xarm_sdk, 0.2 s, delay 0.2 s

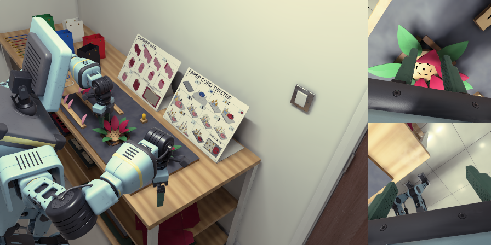R 420 -471 208, 0 0 -100, -35 -94 0, 110. L 479 96 81, 0 2 -100, 83 56 1, 38. Base. Camera 14 -1089 1062, 50 62 -61, 82 -57 9
right.set_servo_cartesian([420.3, -470.8, 207.5, 180.0, -0.1, -20.2])
right.set_gripper_position(850)
left.set_servo_cartesian([479.2, 96.4, 80.7, 179.6, -1.1, 124.3])
left.set_gripper_position(294)
base.move(0.0, 0.0, 0.0)

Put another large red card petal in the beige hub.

left.set_servo_cartesian([479.3, 96.6, 77.1, 179.6, -1.1, 124.3])
